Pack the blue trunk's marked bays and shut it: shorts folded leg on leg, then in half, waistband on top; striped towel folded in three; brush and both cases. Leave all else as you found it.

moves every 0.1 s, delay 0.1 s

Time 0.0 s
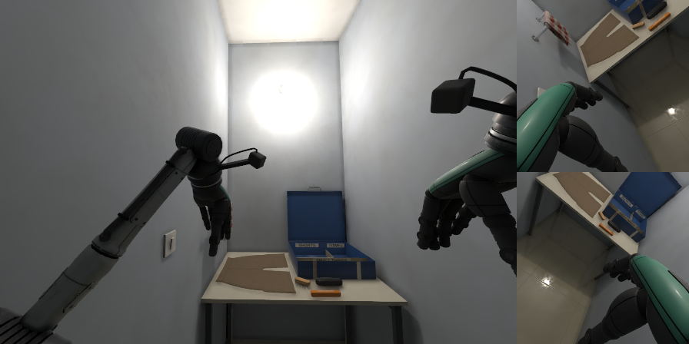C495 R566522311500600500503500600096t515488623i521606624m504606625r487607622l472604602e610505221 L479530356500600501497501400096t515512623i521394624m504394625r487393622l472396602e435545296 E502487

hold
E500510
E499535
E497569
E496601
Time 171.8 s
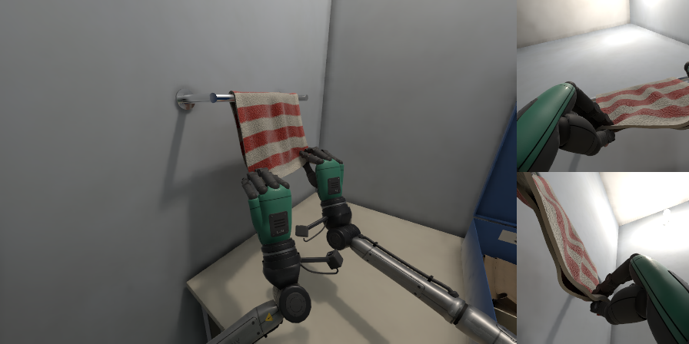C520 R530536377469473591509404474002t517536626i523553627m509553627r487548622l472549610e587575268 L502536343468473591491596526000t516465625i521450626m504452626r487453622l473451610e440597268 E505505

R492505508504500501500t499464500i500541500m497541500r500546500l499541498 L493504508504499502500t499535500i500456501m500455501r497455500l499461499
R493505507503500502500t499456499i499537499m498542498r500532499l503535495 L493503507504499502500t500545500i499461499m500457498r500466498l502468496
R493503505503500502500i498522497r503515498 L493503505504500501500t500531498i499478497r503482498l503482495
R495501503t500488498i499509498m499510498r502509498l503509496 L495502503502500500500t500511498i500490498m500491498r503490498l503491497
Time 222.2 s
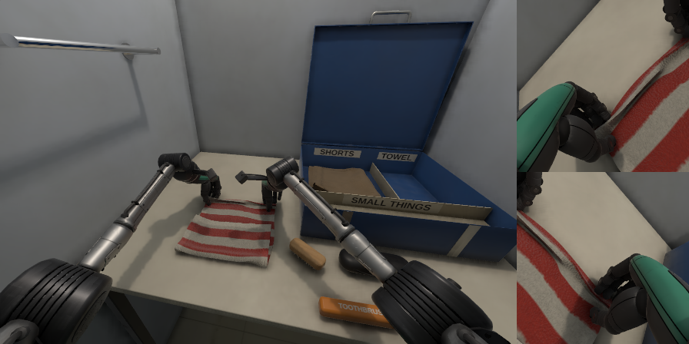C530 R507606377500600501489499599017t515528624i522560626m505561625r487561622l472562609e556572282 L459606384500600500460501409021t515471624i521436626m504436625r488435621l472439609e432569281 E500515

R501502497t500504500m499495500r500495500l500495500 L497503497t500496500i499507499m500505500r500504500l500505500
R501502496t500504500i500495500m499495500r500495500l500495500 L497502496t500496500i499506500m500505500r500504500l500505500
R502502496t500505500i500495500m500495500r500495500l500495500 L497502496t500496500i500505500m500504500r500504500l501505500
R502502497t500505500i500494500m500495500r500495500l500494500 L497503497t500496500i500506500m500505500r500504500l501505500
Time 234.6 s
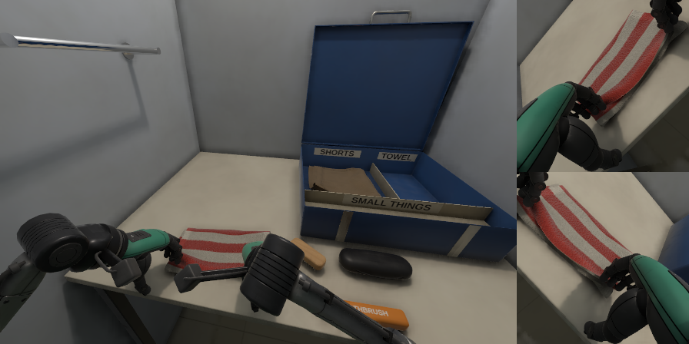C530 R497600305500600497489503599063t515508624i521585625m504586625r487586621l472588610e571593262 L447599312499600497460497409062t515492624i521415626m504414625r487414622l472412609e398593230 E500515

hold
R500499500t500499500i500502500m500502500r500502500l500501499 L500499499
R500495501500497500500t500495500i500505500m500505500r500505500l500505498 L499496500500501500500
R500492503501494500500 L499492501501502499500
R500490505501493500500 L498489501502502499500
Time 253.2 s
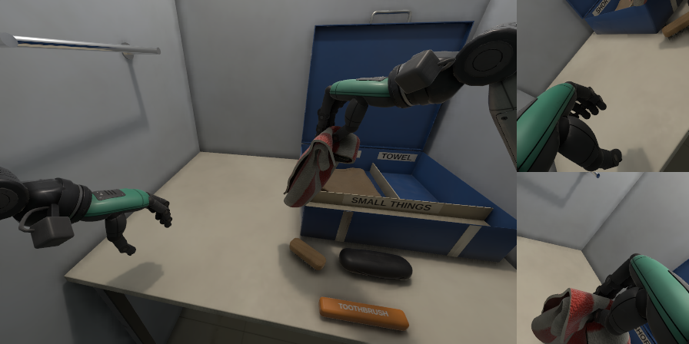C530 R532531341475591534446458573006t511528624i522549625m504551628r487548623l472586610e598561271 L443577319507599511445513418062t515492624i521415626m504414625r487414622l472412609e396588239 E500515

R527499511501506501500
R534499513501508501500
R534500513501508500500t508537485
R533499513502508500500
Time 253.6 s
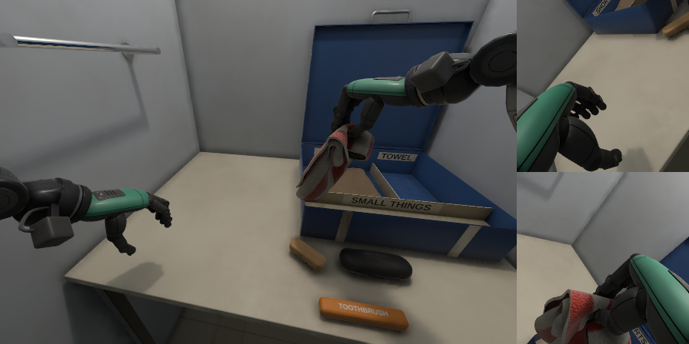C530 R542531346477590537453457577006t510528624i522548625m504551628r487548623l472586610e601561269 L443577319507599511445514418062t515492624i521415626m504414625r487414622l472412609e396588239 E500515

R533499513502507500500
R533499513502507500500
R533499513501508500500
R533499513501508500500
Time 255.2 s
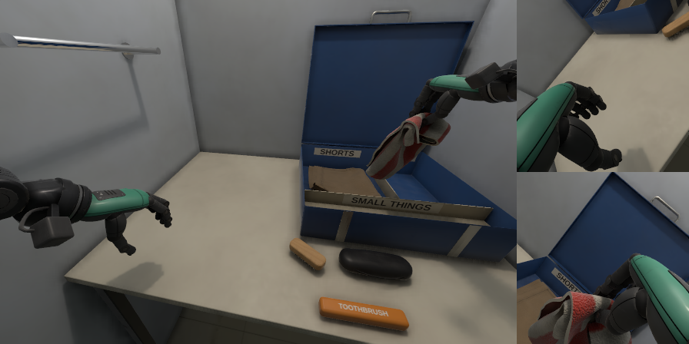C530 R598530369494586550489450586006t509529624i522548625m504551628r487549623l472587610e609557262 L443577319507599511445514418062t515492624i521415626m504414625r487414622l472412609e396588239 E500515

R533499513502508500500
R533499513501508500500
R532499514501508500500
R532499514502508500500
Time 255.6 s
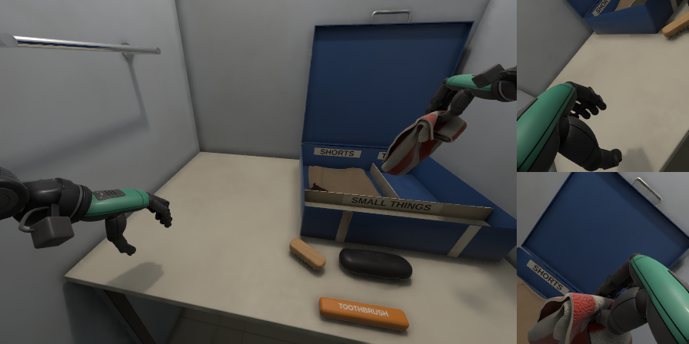C530 R612530375500586551499449586006t508529624i522548625m504551628r487549623l472587610e608555264 L443577319507599511445514418062t515492624i521415626m504414625r487414622l472412609e396588239 E500515

R530499512502507500500
R520499507501505500500
hold
hold
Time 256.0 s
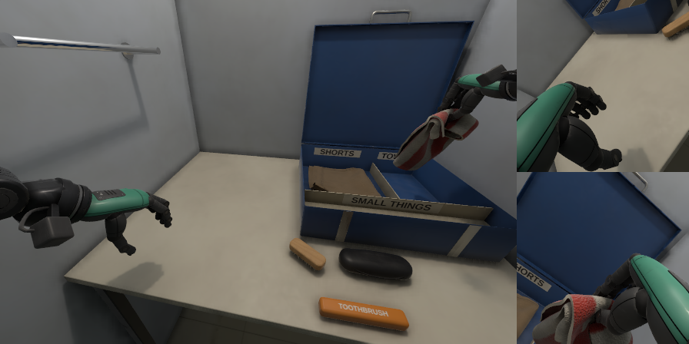C530 R622530379503585553506447585005t508529624i522548625m504551628r487549623l472587610e607551267 L443577319507599511445513418062t515492624i521415626m504414625r487414622l472412609e396588239 E500515

hold
hold
hold
hold
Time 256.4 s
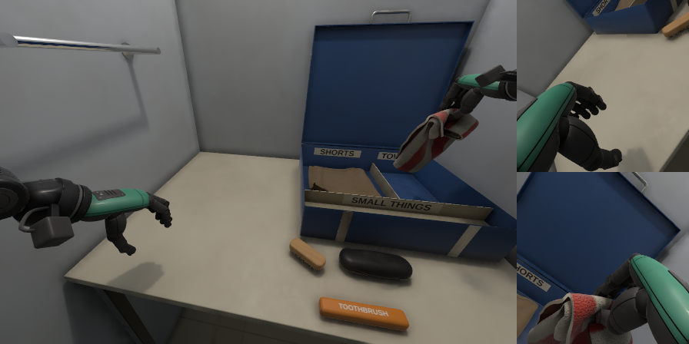C530 R622530379504585553506447585005t508529624i522548625m504551628r487549623l472587610e607551267 L443577319507599511445513418062t515492624i521415626m504414625r487414622l472412609e396588239 E500515

hold
R500498499
hold
R500499500
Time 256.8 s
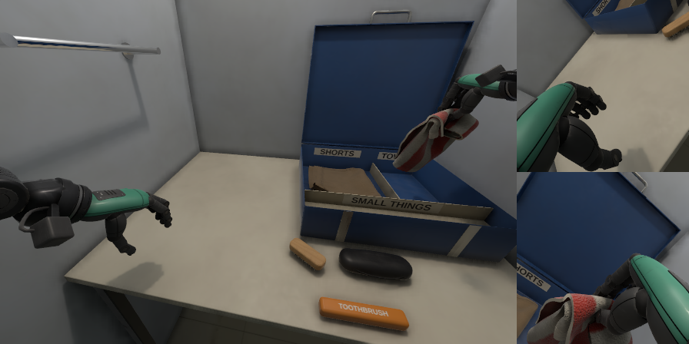C530 R622530379504585553506447585005t508529624i522548625m504551628r487549623l472587610e607551267 L443577319507599511445513418062t515492624i521415626m504414625r487414622l472412609e396588239 E500515

hold
B501500500
B505499499
B512498498
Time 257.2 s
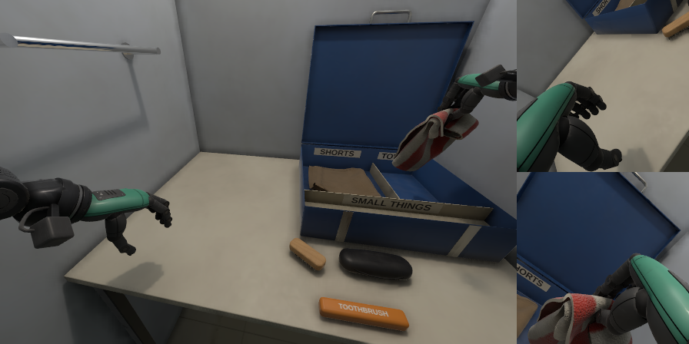C530 R622530379504585553506447585005t508529624i522548625m504551628r487549623l472587610e607551267 L443577319507599512445514418062t515492624i521415626m504414625r487414622l472412609e396588239 E500515

B520496497
B527495496
B532494495
B535494494
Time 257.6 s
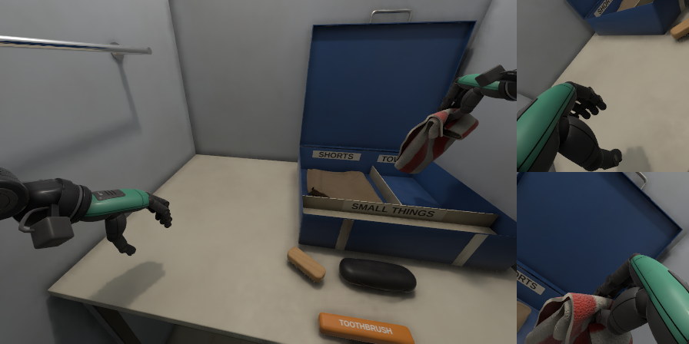C530 R622530379504585553506447585005t508529624i522548625m504551628r487549623l472587610e606551265 L443577319507599512445514418062t515492624i521415626m504414625r487414622l472412609e396588237 E500515

B535494494
B534494494
B531495495
B527495496
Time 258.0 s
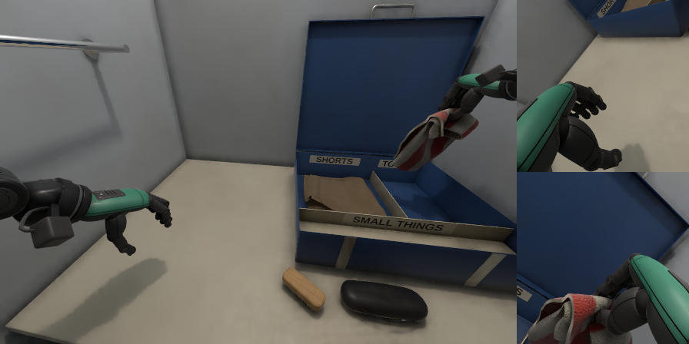C530 R622530379504585553506447585005t508529624i522548625m504551628r487549623l472587610e606551265 L443577319507599511445513418062t515492624i521415626m504414625r487414622l472412609e396588237 E500515

B520496497
B513498498
hold
hold
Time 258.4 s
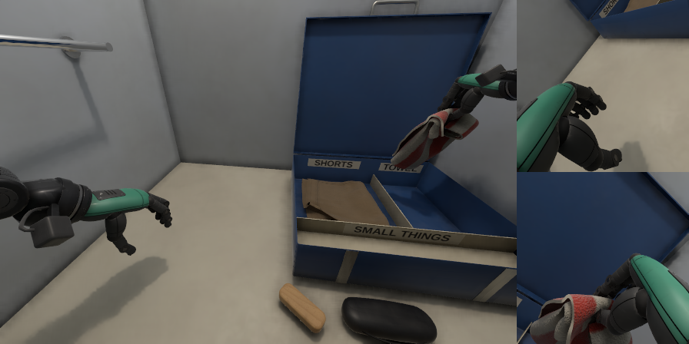C530 R622530379504585552506447585006t508529624i522548625m504551628r487549623l472587610e607551266 L443577319507599511445513418062t515492624i521415626m504414625r487414622l472412609e396588238 E500515

hold
hold
hold
hold
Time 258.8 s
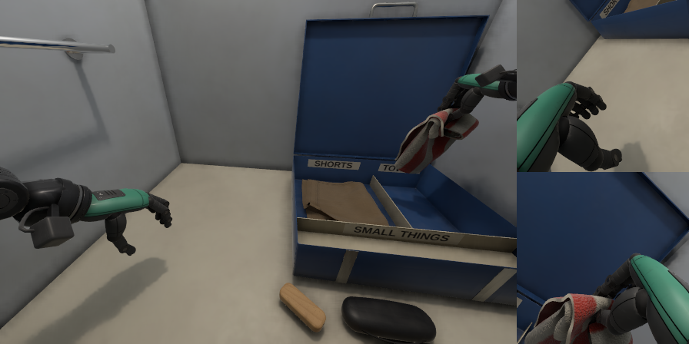C530 R622530379504585553506447585006t508529624i522548625m504551628r487549623l472587610e607551267 L443577319507599511445514418062t515492624i521415626m504414625r487414622l472412609e396588239 E500515

hold
hold
hold
hold
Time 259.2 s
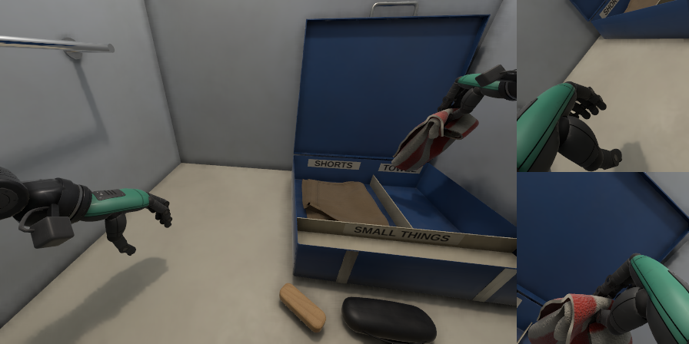C530 R622530379504585553506447585006t508529624i522548625m504551628r487549623l472587610e607551267 L443577319507599511445514418062t515492624i521415626m504414625r487414622l472412609e396588239 E500515

hold
hold
hold
hold
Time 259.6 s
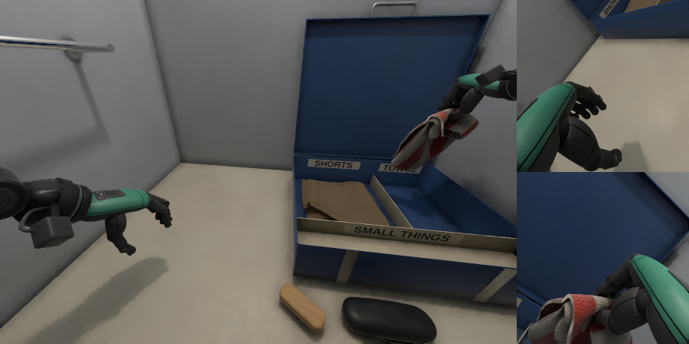C530 R622530379504585553506447585006t508529624i522548625m504551628r487549623l472587610e607551267 L443577319507599511445513418062t515492624i521415626m504414625r487414622l472412609e396588239 E500515

hold
hold
hold
hold
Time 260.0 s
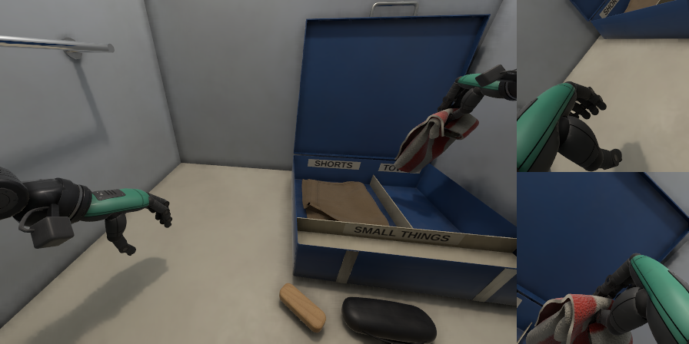C530 R622530379504585553506447585006t508529624i522548625m504551628r487549623l472587610e607551267 L443577319507599511445513418062t515492624i521415626m504414625r487414622l472412609e396588239 E500515

hold
hold
hold
hold
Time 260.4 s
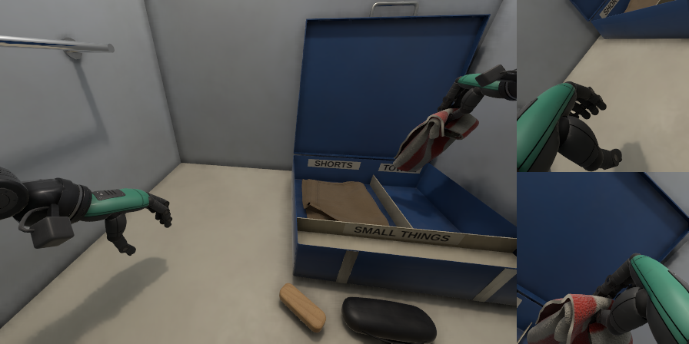C530 R622530379504585553506447585006t508529624i522548625m504551628r487549623l472587610e607551267 L443577319507599511445513418062t515492624i521415626m504414625r487414622l472412609e396588239 E500515

hold
hold
hold
hold
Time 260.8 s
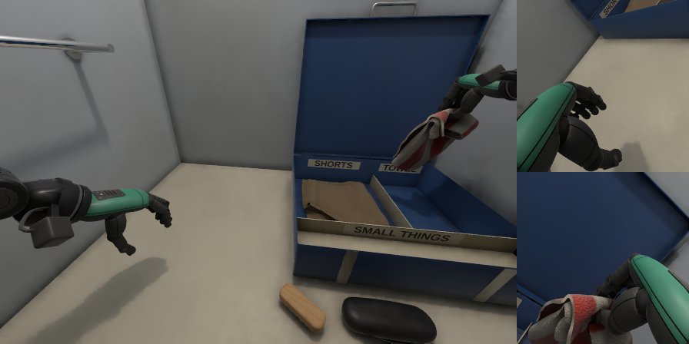C530 R622530379504585553506447585006t508529624i522548625m504551628r487549623l472587610e607551267 L443577319507599511445513418062t515492624i521415626m504414625r487414622l472412609e396588239 E500515

hold
hold
hold
hold
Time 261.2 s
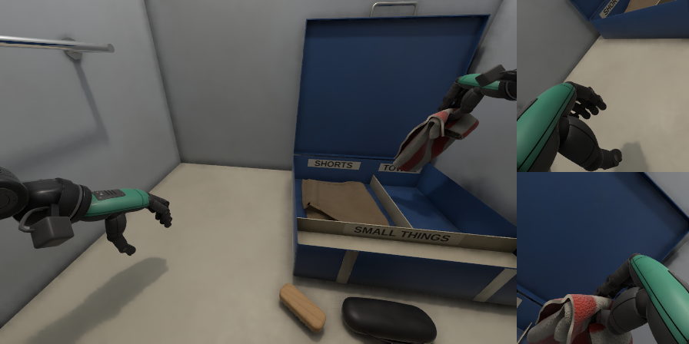C530 R622530379504585553506447585006t508529624i522548625m504551628r487549623l472587610e607551267 L443577319507599511445513418062t515492624i521415626m504414625r487414622l472412609e396588239 E500515

hold
E498500
E481505
E452514
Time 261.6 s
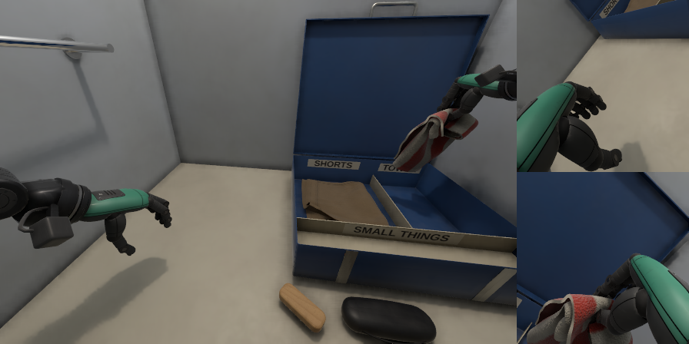C530 R622530380504585553505447585006t508529624i522548625m504551628r487549623l472587610e607551267 L442577318507599511445513418062t515492624i521415626m504414625r487414622l472412609e396588238 E500515

E420524
E401530
E402530
E425523
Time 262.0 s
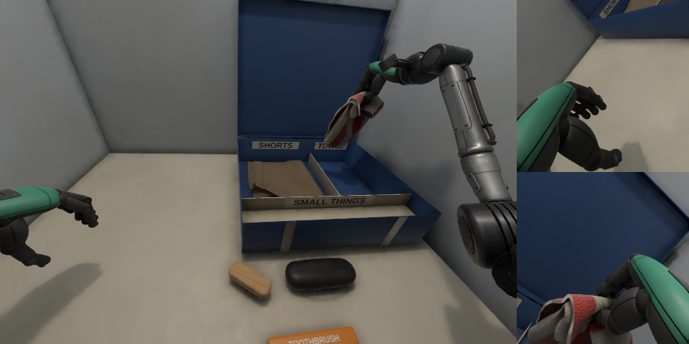C535 R570528409488585551480447583006t508529624i522548625m504551628r487549623l472587610e589549298 L417575298503599513472513405062t515492624i521415626m504414625r487414622l472412609e396586208 E482520

hold
hold
hold
hold
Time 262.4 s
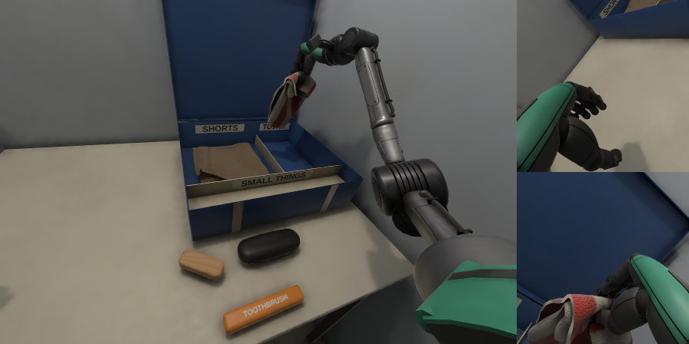C537 R532527420478585548464447577006t508529624i522548625m504551628r487549623l472587610e573548314 L404574281501599513491513401062t515492624i521415626m504414625r487414622l472412609e401585188 E470524

hold
hold
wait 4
R501507506
R501514512500501500500
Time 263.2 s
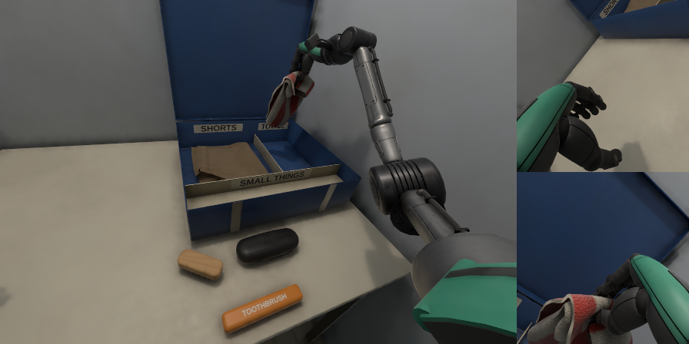C537 R531527420478585548464447577006t508529624i522548625m504551628r487549623l472587610e572548315 L404574280501599513492513401062t515492624i521415626m504414625r487414622l472412609e401585188 E470524

R501518516
R501517516500502500500
R501516515
R500516514
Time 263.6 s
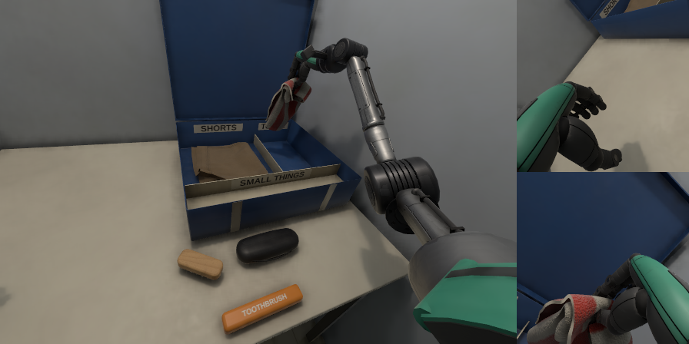C537 R532534426478585548465447578006t508529624i522548625m504551628r487549623l472587610e570549315 L404574280501599513492513401062t515492624i521415626m504414625r487414622l472412609e401585188 E470524

R501517515501501500500
R501518515
R501519510501502500500
R501519505
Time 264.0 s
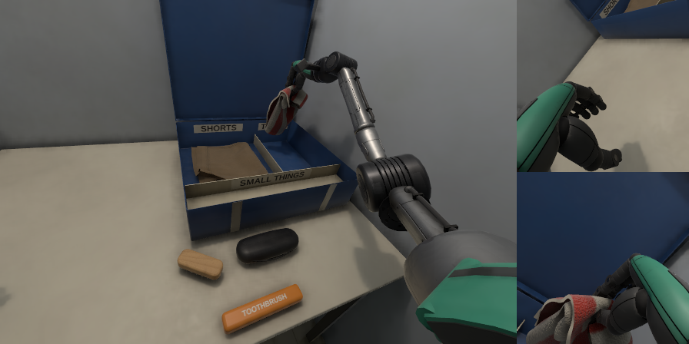C537 R532541432479585548466447578006t508529624i522548625m504551628r487549623l472587610e566548316 L404574280501599513492514401062t515492624i521415626m504414625r487414622l472412609e401585188 E470524

R500520503
R500521503500501501500
R499522502
R499520502500501500500
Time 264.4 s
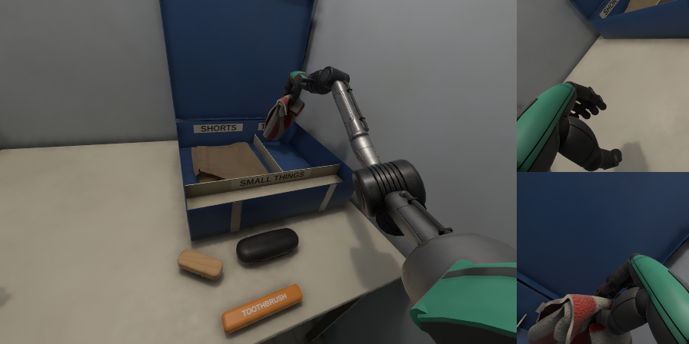C537 R532550434479585549467447578006t508529624i522548625m504551628r487549623l472587610e566552315 L404574280501599514492514401062t515492624i521415626m504414625r487414622l472412609e401585188 E470524

R500512501
hold
hold
R500499500
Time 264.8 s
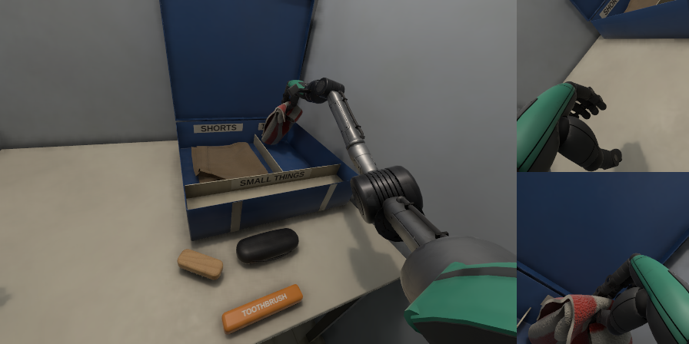C537 R532555435480585549468447578006t507529624i522548625m504551628r487549623l472587610e566554315 L404574280501599513492513401062t515492624i521415626m504414625r487414622l472412609e401585188 E470524

hold
hold
hold
hold
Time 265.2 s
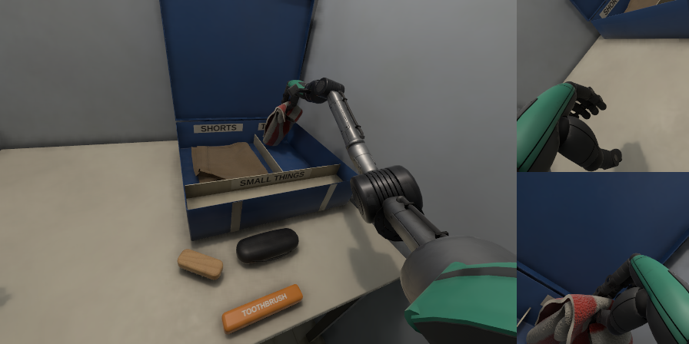C537 R532556435480585549468447578006t507529624i522548625m504551628r487549623l472587610e566554315 L404574280501599513492513401062t515492624i521415626m504414625r487414622l472412609e401585188 E470524

hold
hold
hold
hold
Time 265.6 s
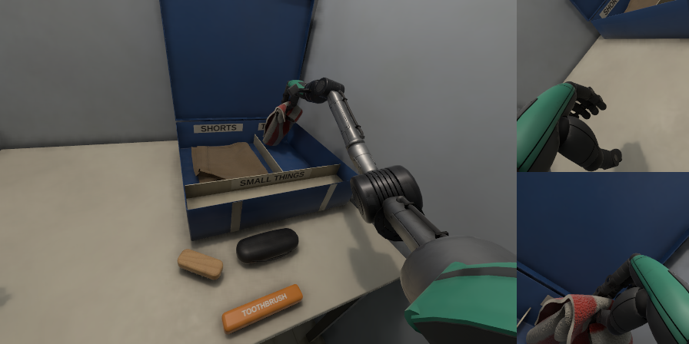C537 R532555435480585549468447578006t507529624i522548625m504551628r487549623l472587610e566554315 L404574280501599513492513401062t515492624i521415626m504414625r487414622l472412609e401585188 E470524

hold
hold
hold
hold
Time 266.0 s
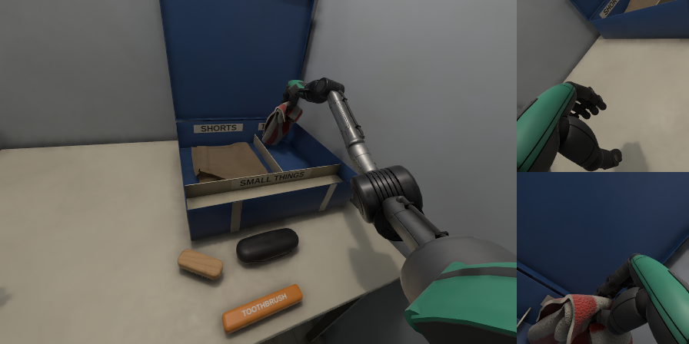C537 R532555435480585549468447578006t507529624i522548625m504551628r487549623l472587610e566554315 L404574280501599513492513401062t515492624i521415626m504414625r487414622l472412609e401585188 E470524

hold
R503503494
R505506488
R507509486
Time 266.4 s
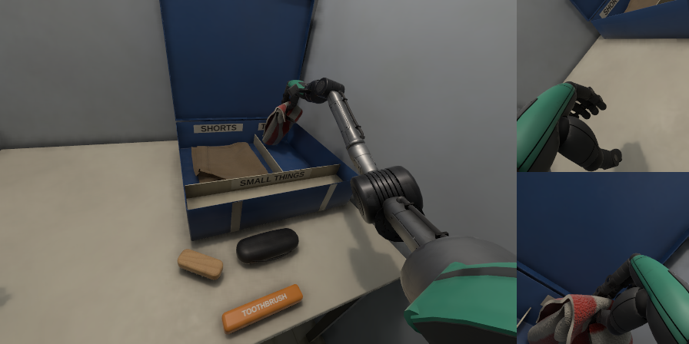C537 R532556434480585549468447578006t507529624i522548625m504551628r487549623l472587610e567555314 L404574280501599513492513401062t515492624i521415626m504414625r487414622l472412609e401585188 E470524

R508508486
R507509486498500500500
R507509485497500499500
R507509485497500499500
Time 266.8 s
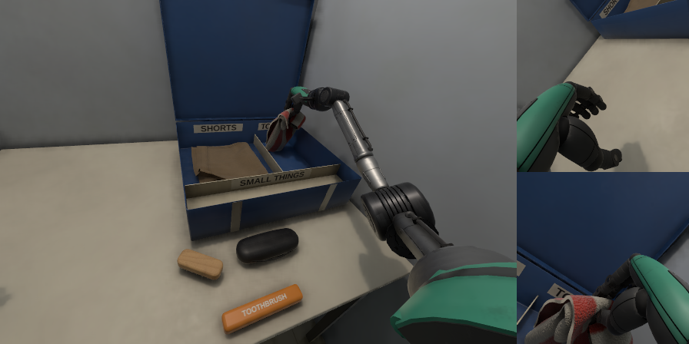C537 R535560428480585549468447579006t507529624i522548625m504551628r487549623l472587610e574561310 L404574280501599513492513401062t515492624i521415626m504414625r487414622l472412609e401585188 E470524

R507509485497500499500
R507509485497500499500
R507509484497500498500
R507510485496500498500
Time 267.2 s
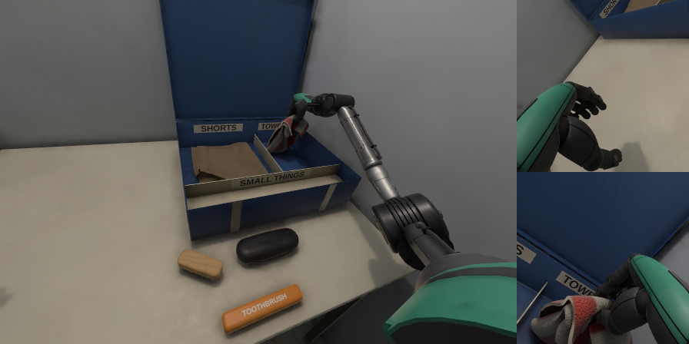C537 R538564422481587546467451581005t508529624i522548625m504551628r487549623l472587610e580564307 L404574280501599513492514401062t515492624i521415626m504414625r487414622l472412609e401585188 E470524

R506511487495500498500
R505511488495500499500
R506511488495500498500
R506511488495500498500
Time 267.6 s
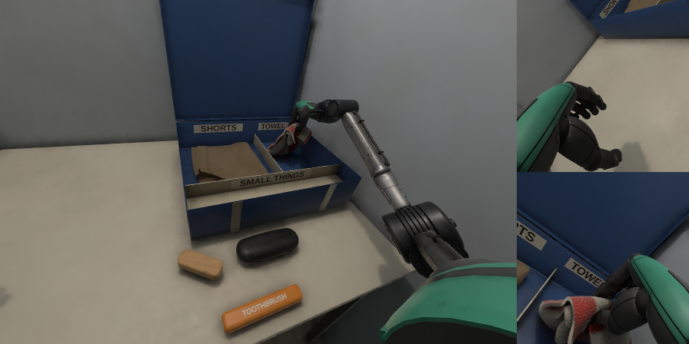C537 R541568416484590540466456583005t508529624i522547625m504551628r487549623l472587610e585566303 L404574280501599513492514401062t515492624i521415626m504414625r487414622l472412609e401585188 E470524

R506511488495500498500
R506512487495500498500
R505512488495500498500e511498493
R505512489495500498500
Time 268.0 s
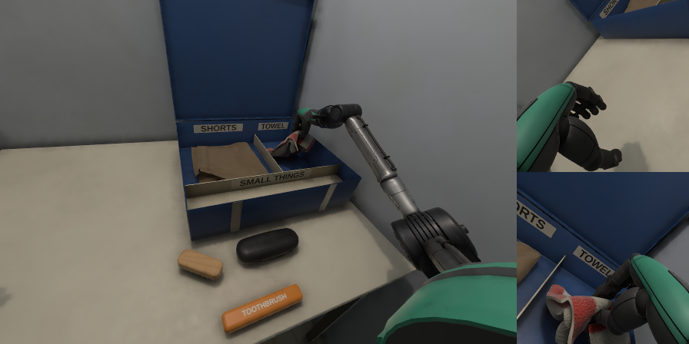C537 R543574411486593534465463586005t508529624i521547625m504551627r487549623l472587610e588566301 L404574280501599513492514401062t515492624i521415626m504414625r487414622l472412609e401585188 E470524

R504513491495500498500
R504514492494500498500
R504514492494500498500
R504514492494500497500
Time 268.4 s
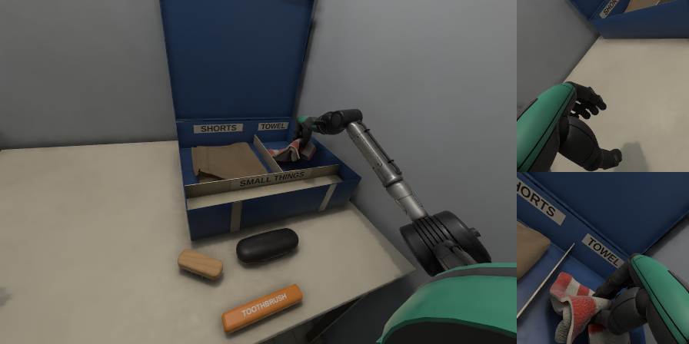C537 R545579407489595527464470589006t507528624i521547625m504551627r487549623l472587610e591566299 L404574280501599513492513401062t515492624i521415626m504414625r487414622l472412609e401585188 E470524

R504514492494500497500
R504514492494500498500
R504515492494500498500
R503514493494500497500
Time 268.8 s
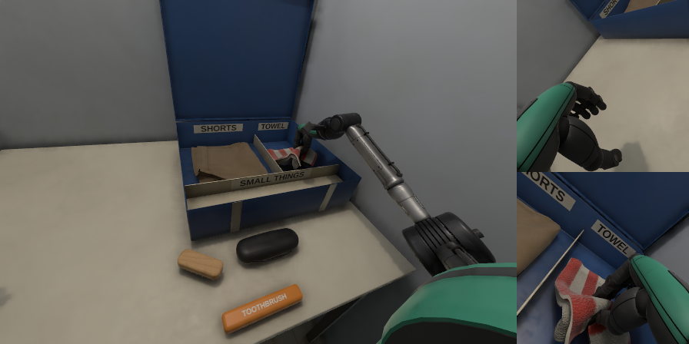C537 R547586403492598519463479591006t507528624i521547624m504551627r487549623l472587610e592566298 L404574280501599513492514401062t515492624i521415626m504414625r487414622l472412609e401585188 E470524

R503514494494500497500
R502513495495500498500
R502514494495500498500
R502515494495500498500
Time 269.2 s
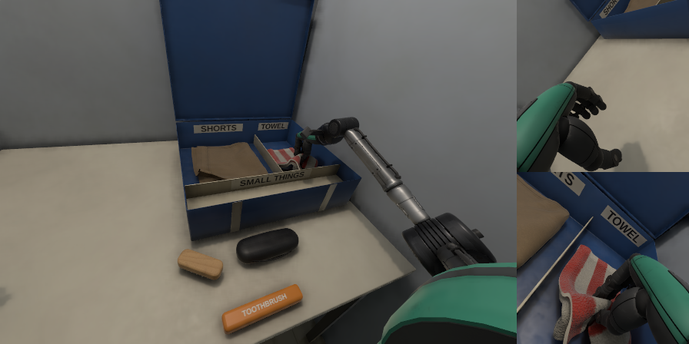C537 R548592400495599512463487592006t508528624i521546624m504551627r487549623l472587610e593567298 L404574280501599513492514401062t515492624i521415626m504414625r487414622l472412609e401585188 E470524

R502514495495500498500
R501508497496500498500
hold
hold
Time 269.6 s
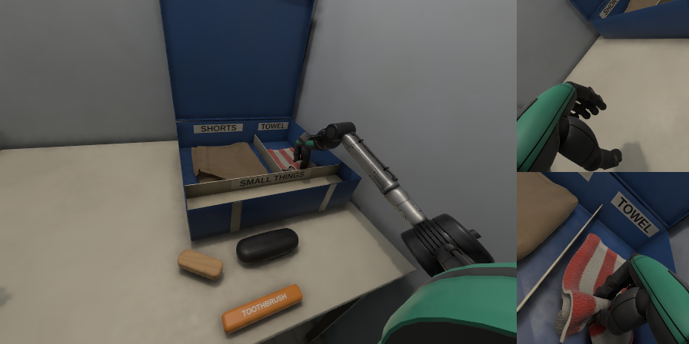C537 R549597398498600505462494592006t508528624i521546624m504550627r487549623l472587610e592567298 L404574280501599513492514401062t515492624i521415626m504414625r487414622l472412609e401585188 E470524

hold
R500500500
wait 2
R499501501
R499503503499500500500
R499505504498500499500
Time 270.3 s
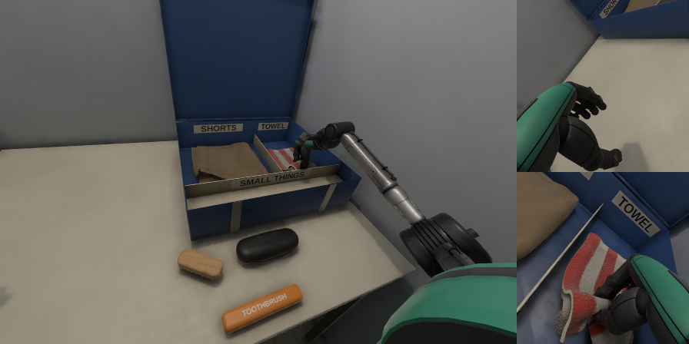C537 R549597399498600505462495592006t508528624i521546624m504550627r487548623l472587610e592567298 L404574280501599514492514401062t515492624i521415626m504414625r487414622l472412609e401585188 E470524

R499505505498500499500
R499504504498500499500
R499504504498500499500
R499505504498500499500
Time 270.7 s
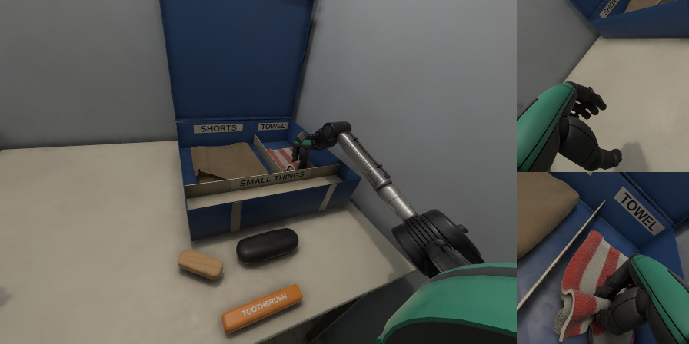C537 R548599400499600502462498593006t508528624i521546624m504550627r487548623l472587610e589567300 L404574280501599514492514401062t515492624i521415626m504414625r487414622l472412609e401585188 E470524

R499505505
R499504503499500500500
hold
hold
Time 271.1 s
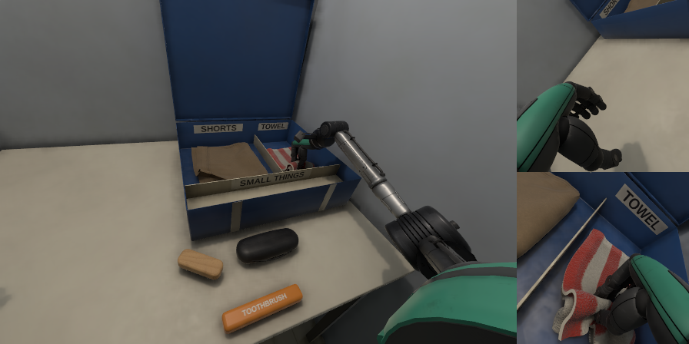C537 R548600402500600500462500593006t508528624i521546624m504550627r487548623l472587610e586567302 L404574281501599514492514401062t515492624i521415626m504414625r487414622l472412609e401585188 E470524

Rt511537486i497483491m501487493r500499499
R500503500t509523493i499497498m500500497r500504500l500503499
R501504500t507496501i501526505m500524501r498528502l501503499
Rt507476501i501540502m500534500r500544501l501503499
Rt507470500i499538498m501535498r498535499l501503499
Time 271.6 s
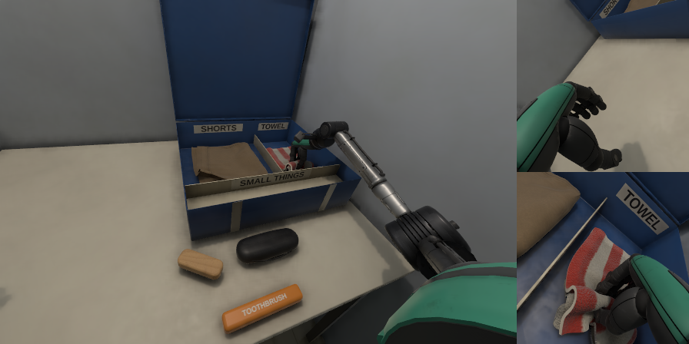C537 R548600402500600500462500593020t511528624i522561628m504564627r486565624l472589609e586567302 L404574281501599514492514401062t515492624i521415626m504414625r487414622l472412609e401585188 E470524

Rt504472498i498528495m501525496r501514498l500504499
Rt503482497i498519495m501517496r502505498
Ri499512497m500510498
R500500500t499503500i499507498r501502499l500502499
